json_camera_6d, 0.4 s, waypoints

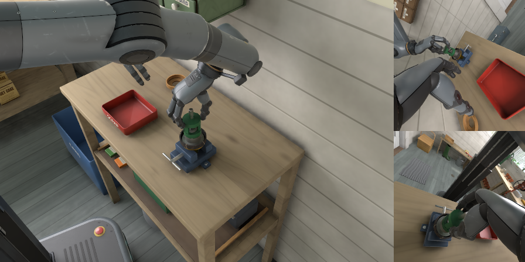R -14 -33 903, 4 68 73, -94 27 -20, 43, tips 17 16 124, 26 76 124, 6 76 124, -14 43 56. L -189 -184 1036, 31 49 82, -59 -57 57, 88, tips 17 5 124, 28 -99 125, 6 -99 125, -13 -40 67. Base. Camera 788, -4 -69 -73
{"right": {"position": [-0.014, -0.033, 0.903], "rotation": [0.338, 0.677, -0.654, -0.940, 0.273, -0.204], "gripper": 0.043, "thumb": [0.017, 0.016, 0.124], "index": [0.026, 0.076, 0.124], "middle": [0.006, 0.076, 0.124], "ring": [-0.014, 0.043, 0.056]}, "left": {"position": [-0.189, -0.184, 1.036], "rotation": [-0.745, 0.657, -0.116, -0.593, -0.572, 0.567], "gripper": 0.088, "thumb": [0.017, 0.005, 0.124], "index": [0.028, -0.099, 0.125], "middle": [0.006, -0.099, 0.125], "ring": [-0.013, -0.040, 0.067]}, "base": [0.000, 0.000, 0.000]}

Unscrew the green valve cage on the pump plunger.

{"right": {"position": [-0.015, -0.033, 0.903], "rotation": [0.258, 0.696, -0.670, -0.965, 0.215, -0.148], "gripper": 0.047, "thumb": [0.018, 0.014, 0.124], "index": [0.026, 0.078, 0.125], "middle": [0.006, 0.078, 0.125], "ring": [-0.013, 0.042, 0.057]}, "left": {"position": [-0.189, -0.184, 1.037], "rotation": [-0.745, 0.657, -0.116, -0.593, -0.572, 0.567], "gripper": 0.088, "thumb": [0.017, 0.006, 0.124], "index": [0.028, -0.098, 0.125], "middle": [0.006, -0.099, 0.125], "ring": [-0.013, -0.040, 0.067]}, "base": [0.000, 0.000, 0.000]}
